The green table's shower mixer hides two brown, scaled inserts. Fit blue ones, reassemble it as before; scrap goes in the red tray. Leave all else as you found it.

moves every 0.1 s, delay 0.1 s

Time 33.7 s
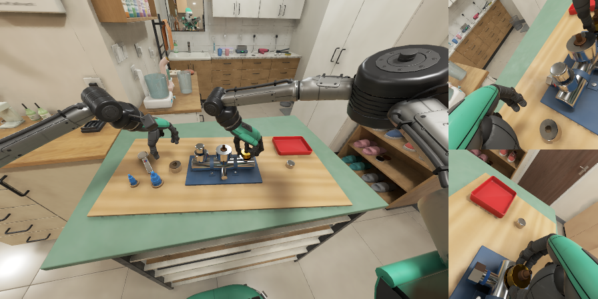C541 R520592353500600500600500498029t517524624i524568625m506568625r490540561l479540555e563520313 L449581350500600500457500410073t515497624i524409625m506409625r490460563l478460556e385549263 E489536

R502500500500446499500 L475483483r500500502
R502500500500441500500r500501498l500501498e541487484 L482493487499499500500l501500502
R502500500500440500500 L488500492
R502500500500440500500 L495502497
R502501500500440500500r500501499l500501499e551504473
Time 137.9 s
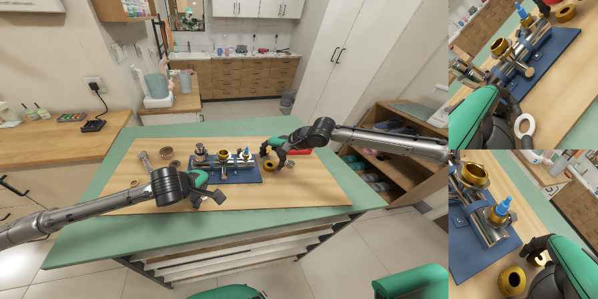C541 R546604354500600500451500587067t514506624i524588626m506588625r490540566l479539560e617536276 L481610322500600500474500403020t517477606i517430608m506456564r490458558l479459552e394566267 E489536

hold
L500497500
hold
hold
hold
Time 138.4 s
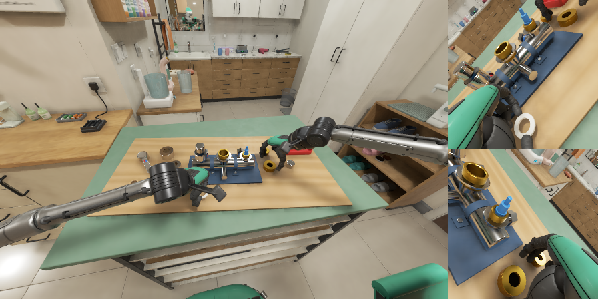C541 R546604354500600500451500587067t514506624i524588626m506588625r490540566l479539560e617536276 L481608322500600500474500403020t517477606i517430608m506456564r490458558l479459552e394566267 E489536

L500496500
L499490500t498498499i501505498r500499499
L492479502
L482471505
L470467510
L462470513501500499500
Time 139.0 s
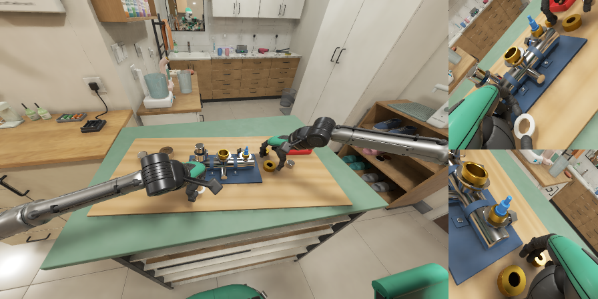C541 R546604354500600500451500587067t514506624i524588626m506588625r490540566l479539560e617536276 L476599324500600500474500403020t516477607i517430608m506456564r490458557l479459552e390561265 E489536

L455475514e475478477
L452480514
L450484516
L451490516500500499500
L453497515
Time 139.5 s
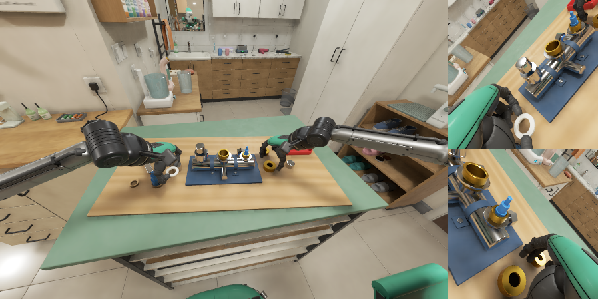C541 R546604354500600500451500587067t514506624i524588626m506588625r490540566l479539560e617536276 L454589331501600501474501403020t516477607i517430608m506456564r490458557l479459552e379552253 E489536

L459504512
L471514508501500500500
L484520505
L494521502
L499516500
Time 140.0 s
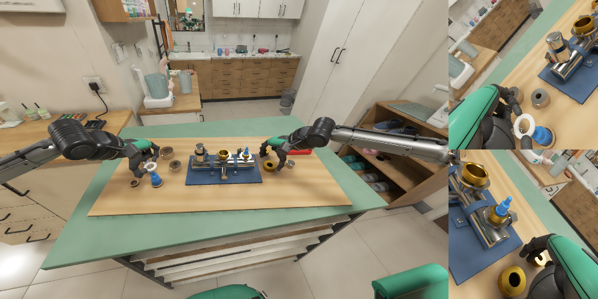C541 R546604354500600500451500587067t514506624i524588626m506588625r490540566l479539560e617536276 L439593336502600501474502404020t516477607i517430608m506456564r490458557l479459552e376551246 E489536

L500510499
hold
hold
hold
L501501500500500499500
L501503500
